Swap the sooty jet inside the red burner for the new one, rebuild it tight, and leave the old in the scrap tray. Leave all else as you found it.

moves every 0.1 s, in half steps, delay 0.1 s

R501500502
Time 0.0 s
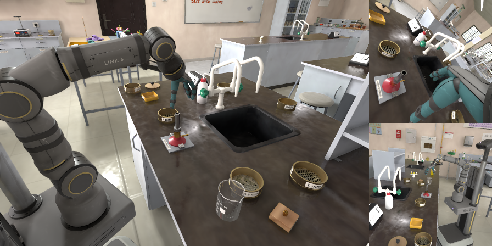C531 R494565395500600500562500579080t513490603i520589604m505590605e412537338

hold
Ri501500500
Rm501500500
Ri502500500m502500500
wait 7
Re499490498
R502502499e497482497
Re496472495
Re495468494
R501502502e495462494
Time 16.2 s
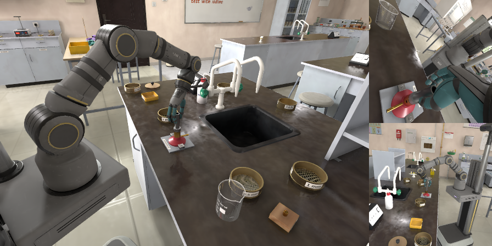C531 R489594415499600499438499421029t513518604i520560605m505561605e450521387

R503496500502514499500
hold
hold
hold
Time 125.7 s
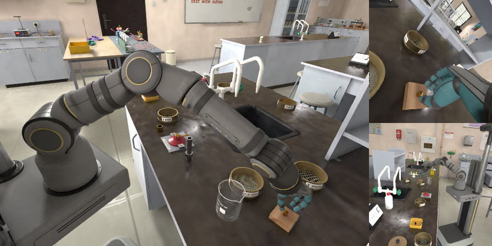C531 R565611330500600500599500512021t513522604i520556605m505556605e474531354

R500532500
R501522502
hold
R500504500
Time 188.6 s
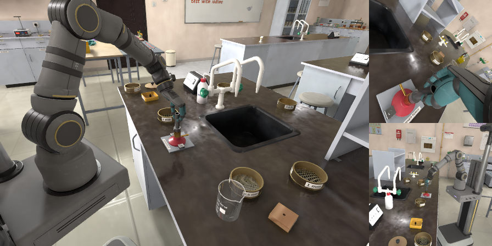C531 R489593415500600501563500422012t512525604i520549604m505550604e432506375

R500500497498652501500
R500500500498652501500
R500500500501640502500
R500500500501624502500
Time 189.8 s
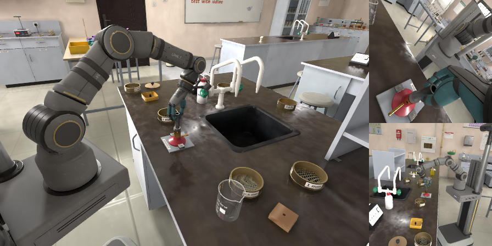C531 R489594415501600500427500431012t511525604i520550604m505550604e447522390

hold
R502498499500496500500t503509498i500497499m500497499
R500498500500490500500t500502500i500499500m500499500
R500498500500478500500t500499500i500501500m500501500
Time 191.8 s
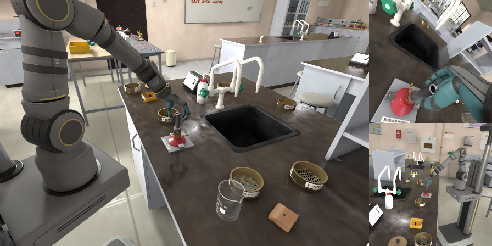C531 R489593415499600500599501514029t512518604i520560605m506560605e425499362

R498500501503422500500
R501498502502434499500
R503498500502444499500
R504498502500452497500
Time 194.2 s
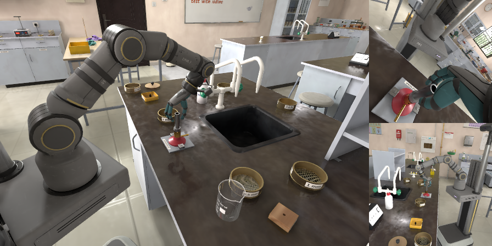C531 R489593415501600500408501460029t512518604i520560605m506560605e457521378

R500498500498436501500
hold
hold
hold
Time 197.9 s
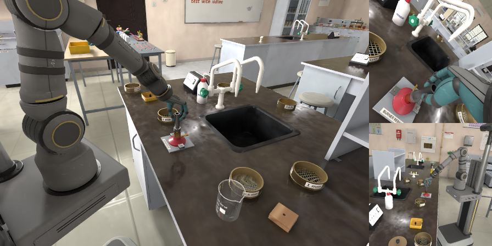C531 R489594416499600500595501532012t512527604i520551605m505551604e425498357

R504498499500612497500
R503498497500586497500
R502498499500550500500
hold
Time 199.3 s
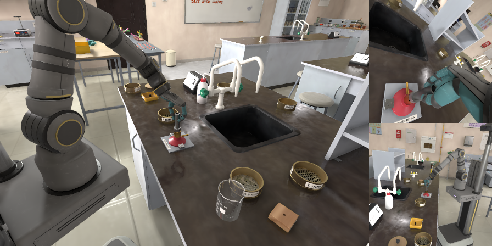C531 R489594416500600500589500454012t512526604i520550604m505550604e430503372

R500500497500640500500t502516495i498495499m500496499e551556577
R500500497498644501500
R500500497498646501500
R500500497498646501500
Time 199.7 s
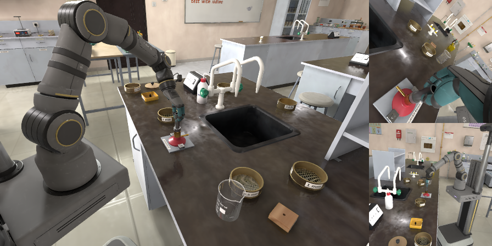C531 R489594415501600501533501406012t511526604i519550605m505551605e438512384

R500500497498644501500
R499500498500630503500t507516495i499495498m500495497
R500500497501614502500
R499500498501600502500t510515495e523526512
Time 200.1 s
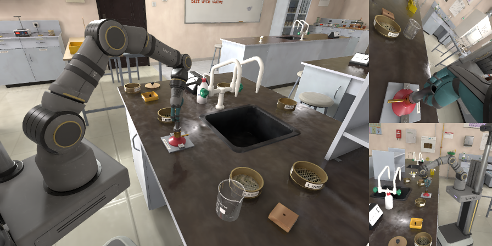C531 R489594415501600500467500406011t507526604i519550605m505551605e444519388

R499498498500572500500e506518516
R500498500500544500500
Rt511515496i499493498m500496499
hold
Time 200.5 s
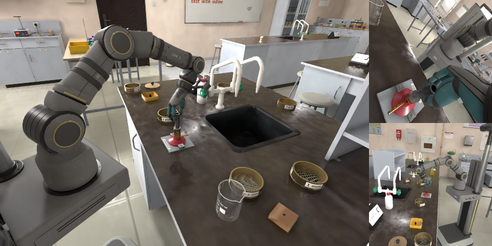C531 R489594415501600500429500430010t507527603i520551605m505550604e447523390

hold
Rt512514495i498492496
Rt511512496i498493497m500497498
R502500496500498500500t504505499i499497499m500499499
R502498496500494500500t499500500i500500501m500501500
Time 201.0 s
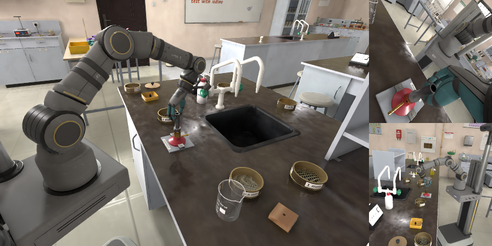C531 R488594416500600500427500431010t508527603i520551605m505550604e447523390

R502498496500480500500t500499500i500501500
R503498497500466500500t501498500i500502500m500502500
R502500499501444502500t502498500i500503500m500503500
R502500499501424502500t502496500i500506500m500505500
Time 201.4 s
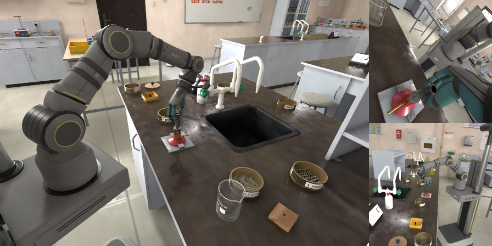C531 R489594415500600500439500421016t506524604i520553605m505552604e445522391

R502500499500398500500t504490500i500510500m500510501
R502500499500378500500t505489500i500510500m500510501
R500500500499392490500t504493501m500508501
R496502501499422477500
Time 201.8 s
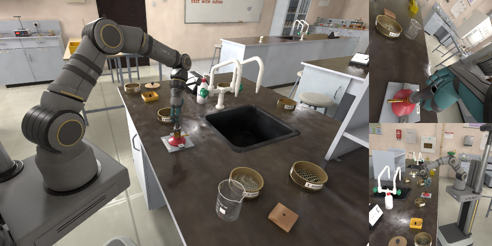C531 R489594415500600501485501401034t511515604i520562605m505562605e440518390

R494506502501452467500
R493512501502470462500t501500500
R496516498505476459500
R497518497507478458500
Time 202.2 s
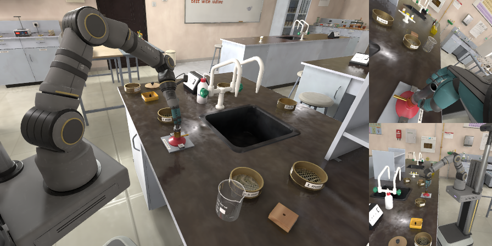C531 R488595415517599503515500401038t512514605i520564605m505564605e432512387

R496518495508478460500
R495522497509478461500
R495524497510478463500
R495530497512478464500e441502510
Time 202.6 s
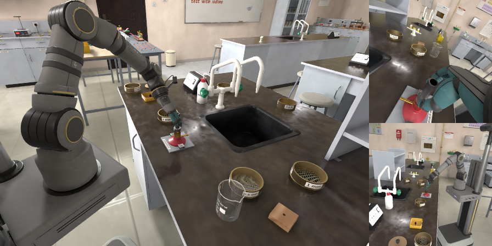C531 R489598415537592510527500404038t512514604i520564605m505564605e426509384

R493532495512478464500e395522533
R495532494513478463500e355550551
R496526495516478463500e333576553
R499520498519476461500e333600546
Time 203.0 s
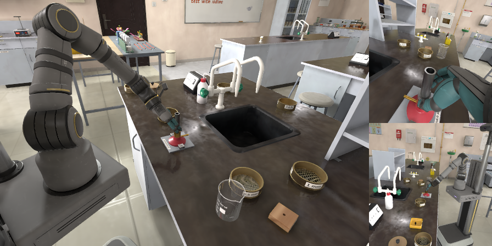C531 R488604414552583521538499408038t512514604i520564605m505564605e413512388

R501510502517480467500e368590530
Re419562516
hold
hold
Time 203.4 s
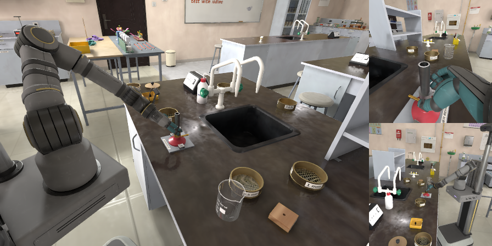C531 R488606415562571533547500412038t512514604i520564605m505564605e391525394

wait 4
R503500500
hold
R503502500
hold
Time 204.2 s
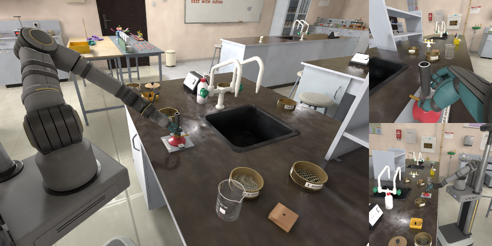C531 R488606415562571533547500412038t512514604i520564605m505564605e389526395

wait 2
Rt500501500i500499500m500499500
Rt500507500i500493500m500493500
Rt500512500i500488500m500488500
Rt501507499i500497499m500497499
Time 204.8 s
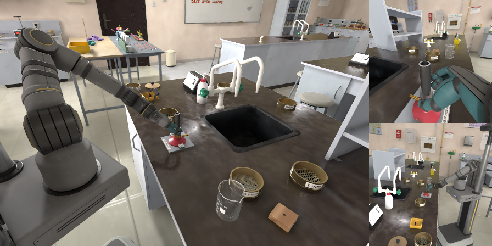C531 R488606415562571533547500412035t512515604i520563605m505563605e389526395

Rt502518495i499492498m500493497
Rt503529488i498488496m500488494
R503498497t504534485i498485495m499485494
R503496497500512500500t504532485i498485495
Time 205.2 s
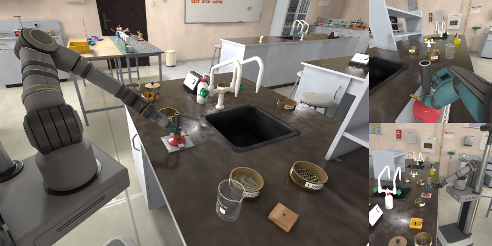C531 R488606415562571533547500412020t512523604i520556605m505556604e389527395

R504496499500528500500t505533485i498483494m499484494e509512514
R503496500500540500500t505533484e512524524
R501498502500548500500e513536531
R501498502500550500500e517542536
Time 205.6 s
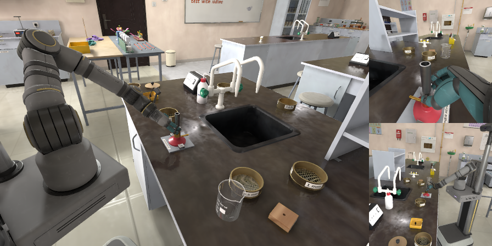C531 R488606415566571527538500407019t510524604i520555605m504555605e390528396

R501500502500552500500e518548537
R501500502500552500500t509533485m500483492e522552539
R501500502500554500500e525556539
R501500502498554501500t511532485i497482493e529558538
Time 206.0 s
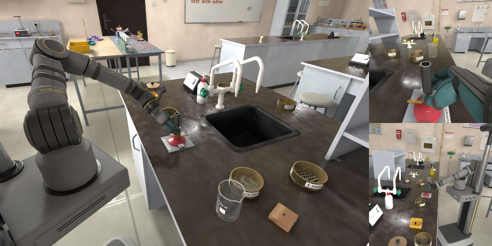C531 R488605416571570506508500400018t508525603i520555605m504556605e394537403

R501500502498554501500e536560537
R503500500500552500500e540560535
R503502500500552500500t513532485e545560532
R503504500500542500500
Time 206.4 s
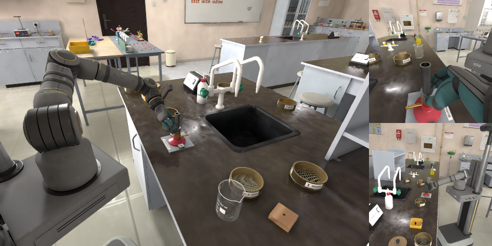C531 R488605416570570487481500402016t505525603i521552604m503556606e399545409

Rt516532485i497487495m501482491
hold
Rt517530485i497486494
hold
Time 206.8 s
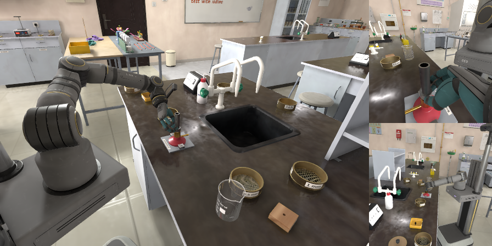C531 R488605416567570477468500405015t505526602i521552604m502555605e402548410

Rt518530486m502484492
Rt515527488i497487494m502485492
R506504495500504500500t508513497i498494498m501493497e501510502
Rt499500500i499500500m498500500e500516503
R508504494500492500500t499499500i499501500m498501500e482522500
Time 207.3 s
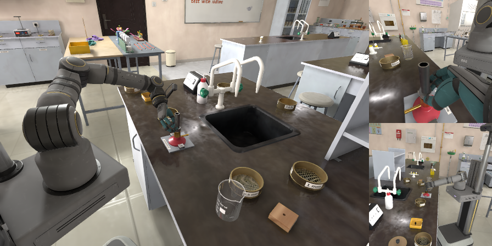C531 R487605416567571477467500406016t506526603i522553604m504555605e402549410

R506506492500476500500t500499499i499502500m499502500e454526492
R506506492500462500500t501499500i500503500m500502500e437522485
R508504491500454500500t501497500i500505501m500504500e431510477
R508504491500450500500t505495501i500509501m501505500
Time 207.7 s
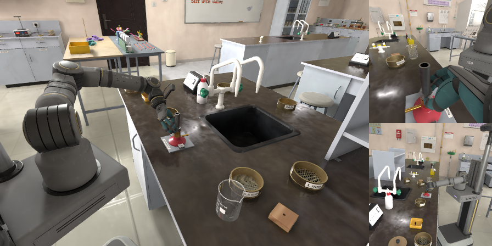C531 R488605416569570485479500402020t504522602i521553603m502558605e397552409

R508504491500448500500t508495501i499509501m502503500
R505500493500448500500t510496502i499504501m502500500
R502498496500450500500t506499501m502499500
R502498496500460500500t502501501i499498500
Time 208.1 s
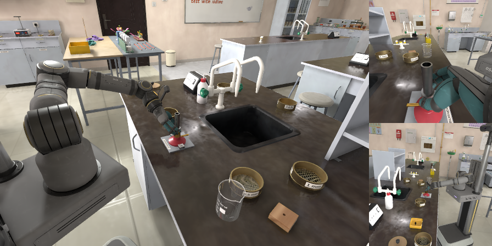C531 R489606415571571505507500400032t512517604i521562605m504561605e387551405

hold
Rt499501500
hold
hold
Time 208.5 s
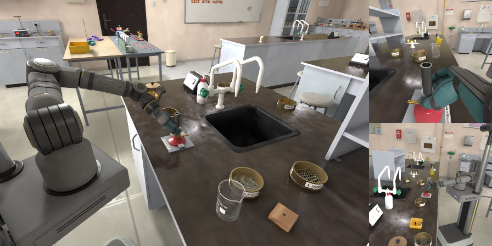C531 R489605415569571515521500402030t513518605i520560605m505561605e383548402

hold
Rt500504500i500497500m500497500
Rt500505500i500496500m500496500
Ri500496500m500496500
Rt500499500i500496500m500496500
Ri500496500m500501500
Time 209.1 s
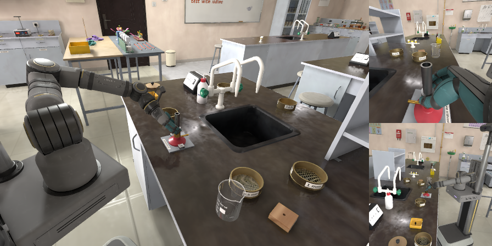C531 R489606415569571515521500402024t513520605i520556605m505558605e383548402

Rt500503499i500499500m500499499
Rt502523493i499492497m500491496
Rt504538483i498485494m499482492
R502500499500504500500t506543476i497480491m499478490
R500500500500518500500
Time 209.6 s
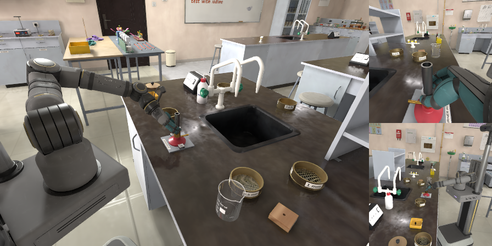C531 R489606416569571515521500402018t514523604i520553604m505556604e383548402

R498500501500534500500t505541476i497480491m500478489
R498502501501544502500m503479490
R498500501501550502500
R500500503500550500500t504540476
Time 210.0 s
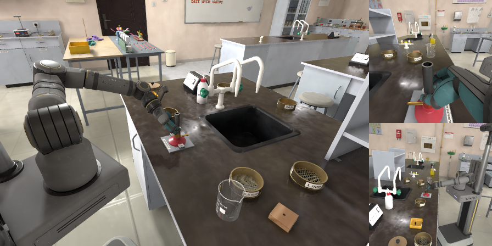C531 R489606415571571505507500400017t514524604i520552604m506556604e386551405

R500498503500550500500t503539478i497482492
R497498503500552500500t504536481i497484493m495479489
R496498501500548500500t504533484i496486494m495480490
R496498498500534500500t505529487i495489496m494482491
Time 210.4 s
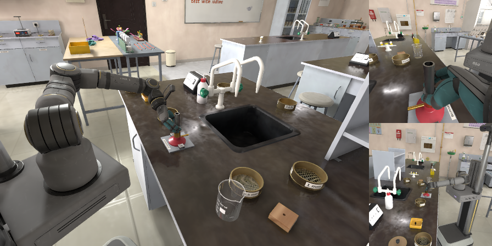C531 R490606416570571486480500402015t512526603i523550604m511557606e396554409

Rt506525490i496491497m494484493
R493500498t507523492i497491497m495483492
Rt507522492i497492497
Rt508523492
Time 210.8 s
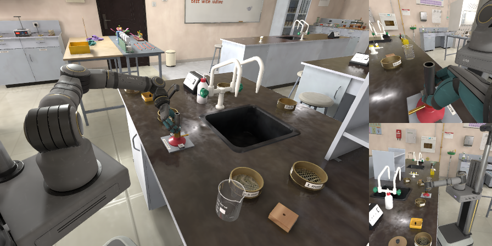C531 R490605416567570477467500406017t510525604i520551605m506557606e401555411

Rt508526490i498490496
Rt506519494i499493497m500488495
Rt500505499i500498499m500497499
R491500502501502502500t496498500i500502501m500502501
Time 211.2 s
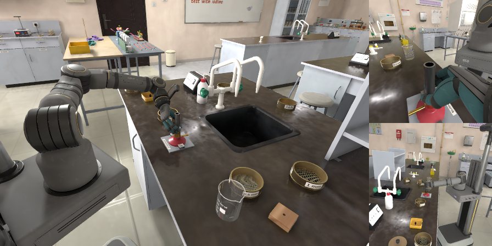C531 R490606415567570476466500406015t514526604i520550604m505556605e401555411

R493500501t496498500i500503501m500503501
R491496502t496498499i500503500m500503500
R484480506t497499499i500503500m500503500
R474462509t499495499i500508499m500506499
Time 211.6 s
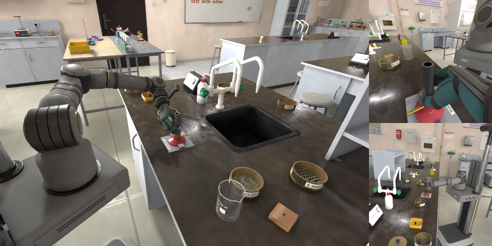C531 R489606415566571476466500406023t511521604i520554605m505559606e401555411

R463444512t501488500i500514499m500510499
R458434515t502485500i500517500m500513499
R452426517t502489501i500512501m500509500
R449420520
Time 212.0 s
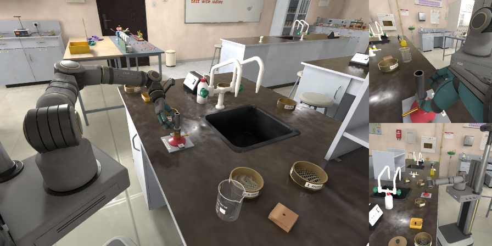C531 R483597418566571476466501406049t511509604i520570605m505571605e396549409

R447420518
R452424517
R456432516
R465444514
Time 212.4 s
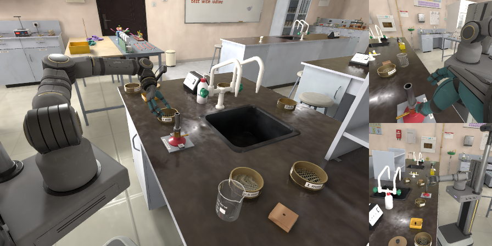C531 R475586420566571476466501406055t512505605i520573606m505573605e393545406

R478464508
hold
hold
hold
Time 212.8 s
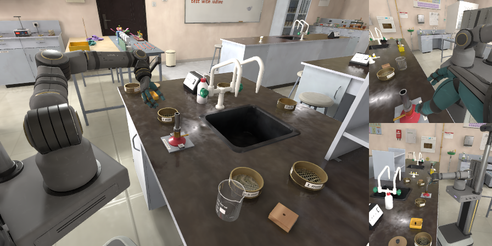C531 R470579422567571476466501406055t512505605i520573606m505573605e391542404

hold
hold
hold
hold
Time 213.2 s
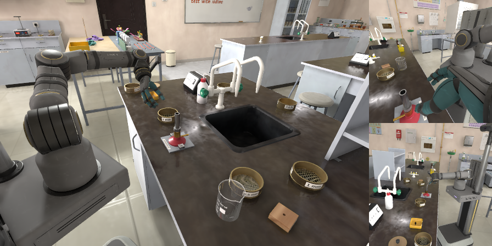C531 R470579422566571476466500406055t512505605i520573606m505573605e391542404

hold
hold
hold
hold
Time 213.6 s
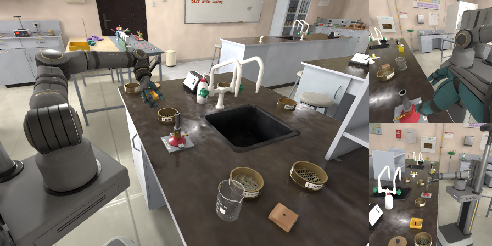C531 R470579422566571476466500406055t512505605i520573606m505573605e391542404

done
